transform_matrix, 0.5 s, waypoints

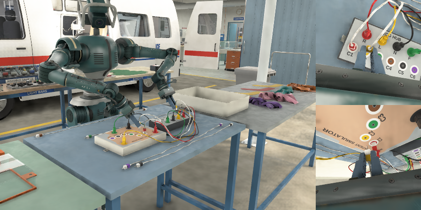R 565 -168 101, 30 52 -80, -87 50 1, 12. L 478 231 98, 60 11 -79, 15 -99 -2, 12. Base. Camera 1469 -1053 523, -64 73 -25, 75 66 2
right matrix: -0.403 -0.866 0.295 0.565 -0.692 0.499 0.521 -0.168 -0.599 0.006 -0.801 0.101; gripper: 0.012
left matrix: 0.787 0.151 0.598 0.478 0.108 -0.988 0.108 0.231 0.607 -0.020 -0.794 0.098; gripper: 0.012
base: 0.000 0.000 0.000

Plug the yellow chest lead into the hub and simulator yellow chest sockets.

right matrix: -0.403 -0.866 0.295 0.565 -0.692 0.499 0.521 -0.168 -0.599 0.006 -0.801 0.075; gripper: 0.000
left matrix: 0.787 0.151 0.599 0.476 0.107 -0.988 0.108 0.231 0.608 -0.021 -0.794 0.072; gripper: 0.000
base: -0.001 0.000 0.000
